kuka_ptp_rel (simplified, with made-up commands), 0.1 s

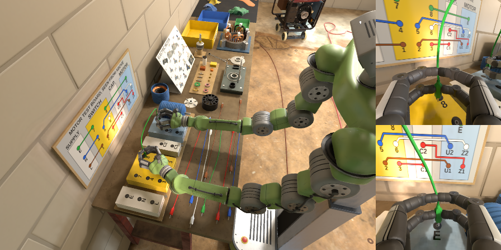R joints -3 1 42 43 49 2 36, 777 -174 122, 100 2 -6, 2 -100 7, 0, tips 18 -5 129, 18 4 129, -18 11 129, -18 -12 128. L joints -2 13 19 56 101 -32 4, 762 54 131, 87 -50 -1, -50 -87 -1, 0, tips 19 4 129, 18 -6 131, -18 -12 129, -18 12 129. Torso joints 742. Base. Camera 395 594 1042, 16 -63 -76, -97 -24 -1

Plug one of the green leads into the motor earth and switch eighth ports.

R: PTP_REL {A1 -1.43, A2 0.36, A3 2.40, A4 -4.75, A5 1.64, A6 5.65, A7 -3.21}
L: PTP_REL {A1 -0.61, A2 1.92, A3 -1.56, A4 -1.18, A5 1.59, A6 0.61, A7 -2.09}
